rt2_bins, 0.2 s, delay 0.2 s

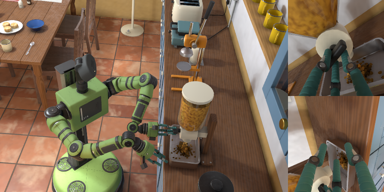R 684 58 152, 60 52 -60, -7 -72 -69, 41. L 591 234 171, 71 71 0, 70 -70 -13, 22. Camera 1272 -708 1501, -51 52 -69, 67 74 6

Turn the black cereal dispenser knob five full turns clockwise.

0 128 128 128 128 128 128 154 127 129 128 186 184 136 255
